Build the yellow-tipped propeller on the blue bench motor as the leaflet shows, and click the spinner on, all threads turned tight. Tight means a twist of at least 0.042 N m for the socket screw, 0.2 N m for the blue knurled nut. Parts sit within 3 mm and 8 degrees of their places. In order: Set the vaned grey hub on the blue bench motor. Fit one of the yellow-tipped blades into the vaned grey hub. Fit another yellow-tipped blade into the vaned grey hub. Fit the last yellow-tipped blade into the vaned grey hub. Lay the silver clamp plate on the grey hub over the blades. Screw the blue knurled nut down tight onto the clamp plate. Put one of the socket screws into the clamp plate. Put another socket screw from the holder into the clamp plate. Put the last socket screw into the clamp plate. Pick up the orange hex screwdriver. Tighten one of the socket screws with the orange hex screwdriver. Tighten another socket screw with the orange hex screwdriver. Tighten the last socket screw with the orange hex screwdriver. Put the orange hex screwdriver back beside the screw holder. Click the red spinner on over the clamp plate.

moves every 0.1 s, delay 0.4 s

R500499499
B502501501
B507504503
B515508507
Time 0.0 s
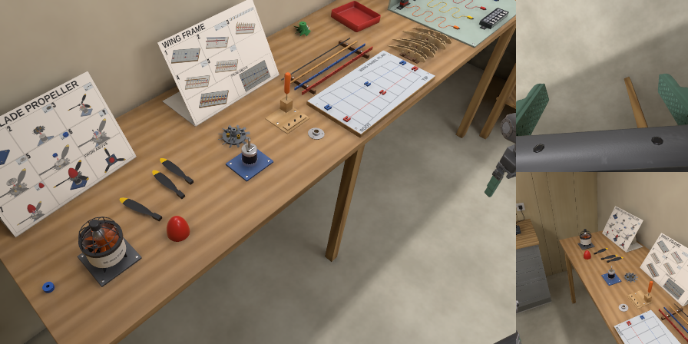C549 R664744452500600500408500460110e658636374

B522513510
B529517514
B536520517
B542523519
B547527521
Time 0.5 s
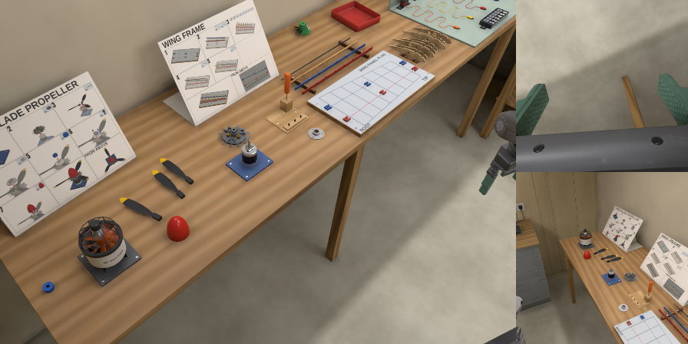C549 R659744455500600500409500459110e655636376

B551530524
B555532526
B557534528
B560535528
B561536529
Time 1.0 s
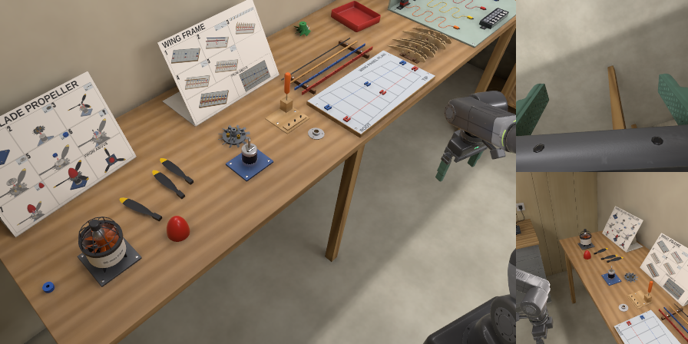C549 R630744468500600500412500452110e634636389

B562536529
B561536529
B560535528
B558534528
B555532526
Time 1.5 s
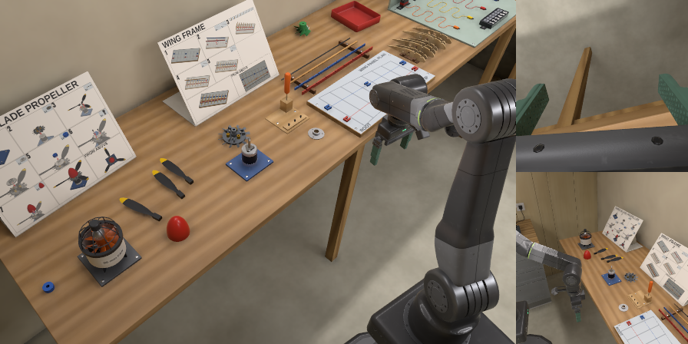C549 R590744483500600500417500444110e598636405

B551530524
B546527522
B541523520
B536520517
B529516513
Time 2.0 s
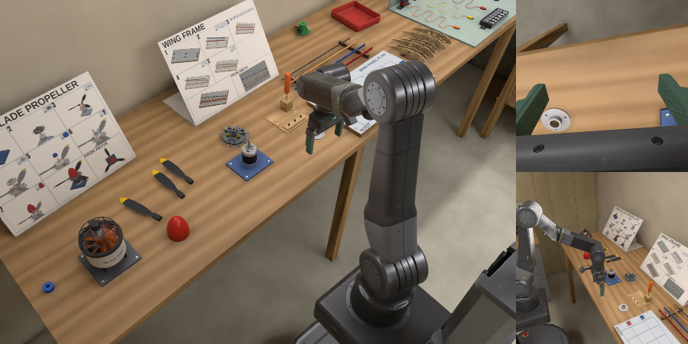C549 R539744495500600500424500435110e559636418

B522513510
B515508507
B508504504
hold
hold
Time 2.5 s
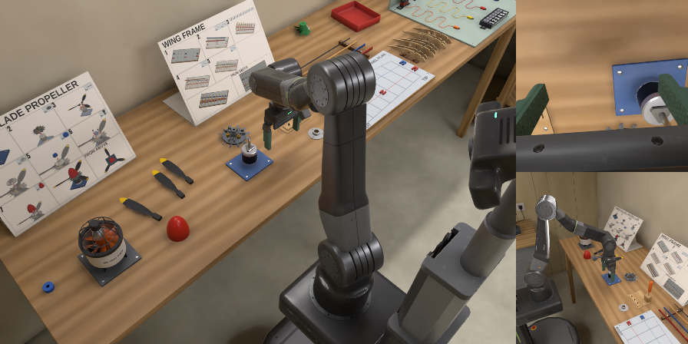C549 R510744500500600500428500431110e534636424

hold
hold
hold
hold
R497496504500495500460
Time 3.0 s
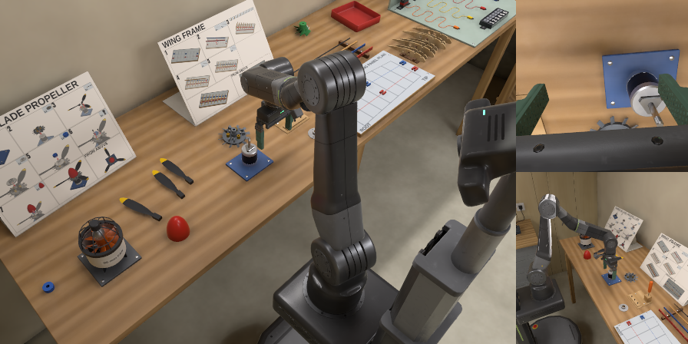C549 R507744500500600500429500430110e529636425

R492493509500490500460
R486489516500484500460
R483486520500479500460
R481490523500476500474
R480495524500475500500
R476499529500471500500
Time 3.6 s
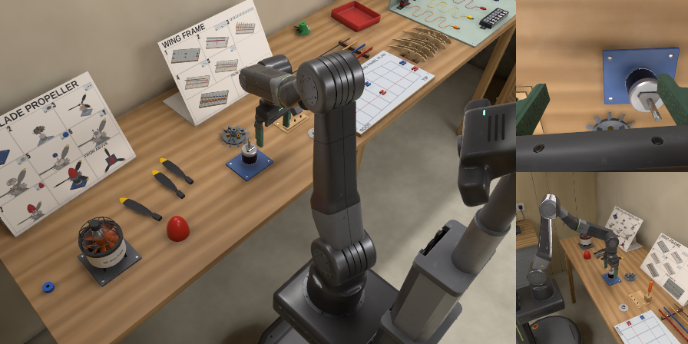C549 R505743502500600500434500425098e528636427

R473500533501466501500
R473502532501467501500
R476504529500470500500
R478512528500471500500
R479519526501472501500
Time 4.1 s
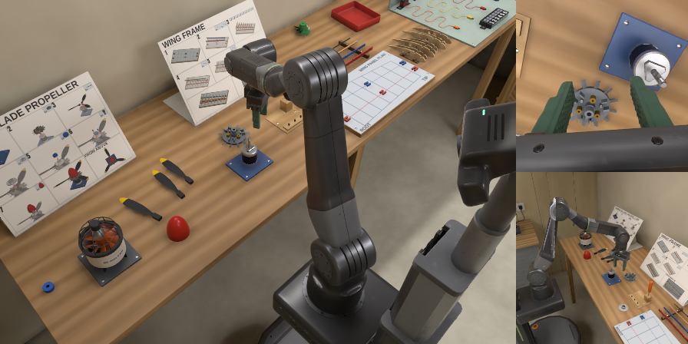C549 R494739515501600499474500403050e521641436

R483517520501479501500
R489510512501487500500
R495504505501493500500
hold
hold
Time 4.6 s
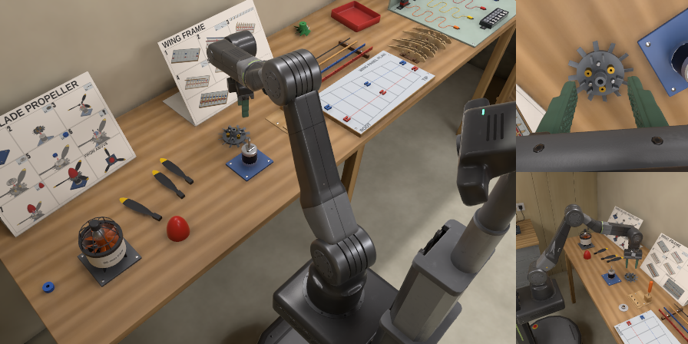C549 R481744532500600500530500405050e511652451

hold
hold
hold
hold
R501498498
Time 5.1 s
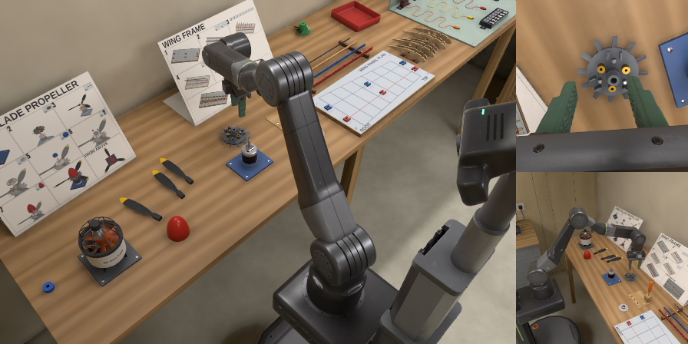C549 R478747535500600500543500410050e509656454

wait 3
R497509495
R494520490
R491531486
R491536486
R494532490
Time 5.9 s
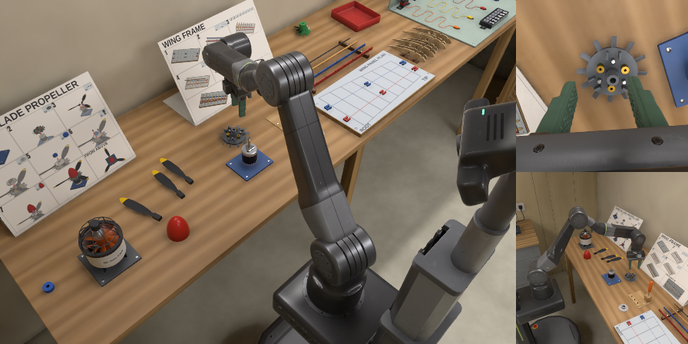C549 R478747535500600500542500409050e509655454

R497524495
R500512498
hold
hold
hold
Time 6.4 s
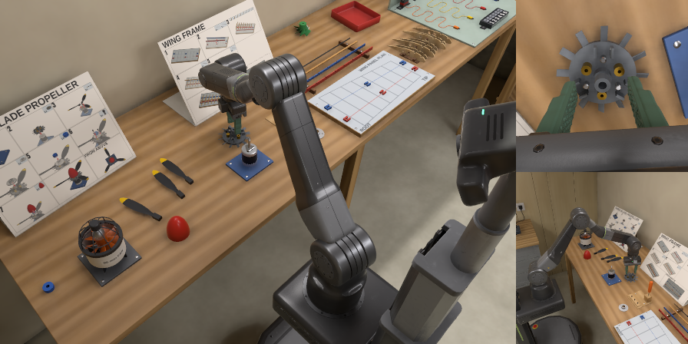C549 R474762530500600500542500409050e505658455

R500499499499500500460
R500499499499500500460
R500500500500500500460
R501499499501500500465
R501499499
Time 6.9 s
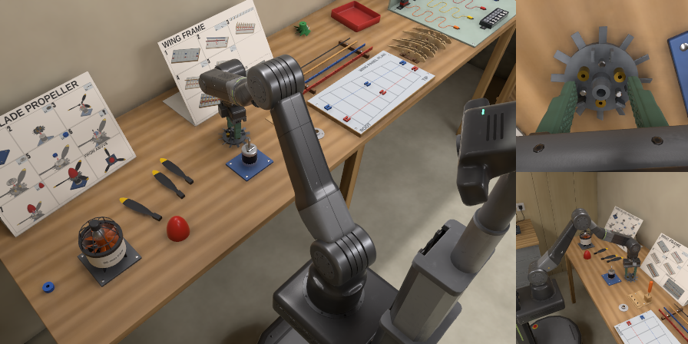C549 R474766529500600500542500409050e504659456

hold
hold
hold
hold
hold
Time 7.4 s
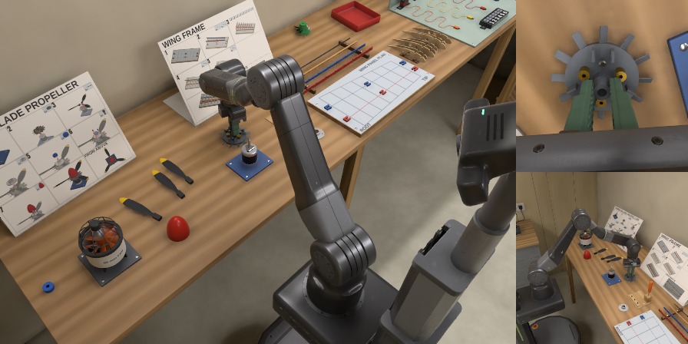C549 R474766530500600500542500409015e504659456

R500490499
R501478499
R504461501
R507447502
R509441503
R509443503
R507456502499501500500
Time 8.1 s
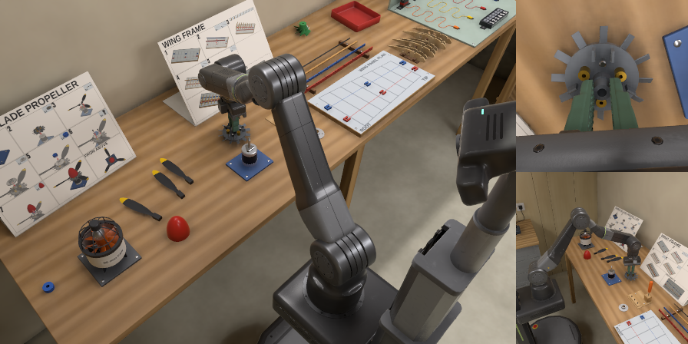C549 R474760530500600500542500409015e505658455

R505471501
R502487500
R501496499
R500499499
hold
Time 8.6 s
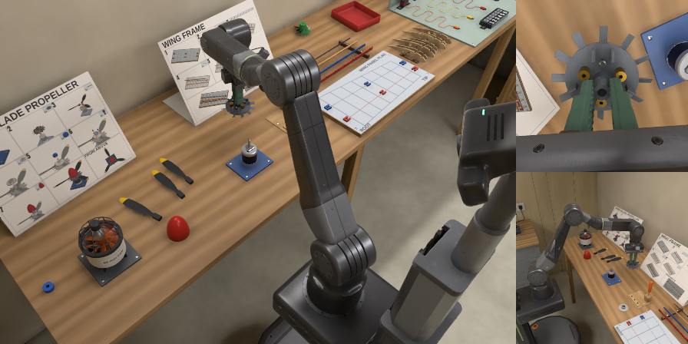C549 R478733531500600500542500409015e511651448

R501499497
R503500488
R506501477500501500500
R511502459501502500500
R515503444500503500500
R516503439500503500500
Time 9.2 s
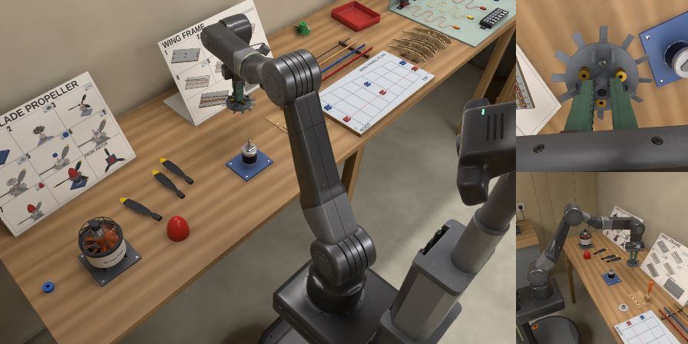C549 R478731531500600499542500409015e512650448

R515504446500503500500
R510505462
R505505479
R502504492
hold
